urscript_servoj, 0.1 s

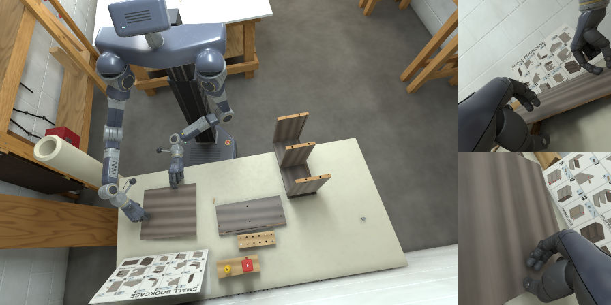R joints 29 45 -49 53 61 -60 -52, 607 -166 804, 1 1 -100, 62 78 1, 15, tips 15 31 124, 23 61 124, 6 62 125, -10 40 66, -22 39 59. L joints 73 0 -132 76 -90 -66 104, 450 -18 822, 73 8 -68, -67 -8 -74, 44, tips 15 -18 124, 23 -76 125, 6 -76 126, -10 -40 66, -21 -39 60. Torso joints 613. Base. Camera 779 383 2031, -39 -10 -91, -6 100 -8
servoj([0.5050, 0.7770, -0.8554, 0.9316, 1.0582, -1.0547, -0.9004]) # right
rq_move(214) # right
set_thumb([0.015, 0.031, 0.124]) # right
set_index([0.023, 0.061, 0.124]) # right
set_middle([0.006, 0.062, 0.125]) # right
set_ring([-0.010, 0.040, 0.066]) # right
set_little([-0.022, 0.039, 0.059]) # right
servoj([1.2707, -0.0010, -2.3120, 1.3214, -1.5792, -1.1432, 1.8104]) # left
rq_move(139) # left
set_thumb([0.015, -0.018, 0.124]) # left
set_index([0.023, -0.076, 0.125]) # left
set_middle([0.006, -0.076, 0.126]) # left
set_ring([-0.010, -0.040, 0.066]) # left
set_little([-0.021, -0.039, 0.060]) # left
set_torso([0.613])
set_base([0.000, 0.000, 0.0000])

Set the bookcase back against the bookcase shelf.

servoj([0.5017, 0.7754, -0.8587, 0.9219, 1.0534, -1.0521, -0.9032]) # right
rq_move(210) # right
set_index([0.024, 0.064, 0.126]) # right
set_middle([0.006, 0.063, 0.125]) # right
set_ring([-0.010, 0.040, 0.067]) # right
set_little([-0.021, 0.039, 0.059]) # right
servoj([1.2785, -0.0097, -2.3021, 1.3136, -1.5904, -1.1276, 1.8123]) # left
set_thumb([0.015, -0.017, 0.124]) # left
set_little([-0.021, -0.039, 0.059]) # left
set_base([0.000, 0.000, -0.0002])
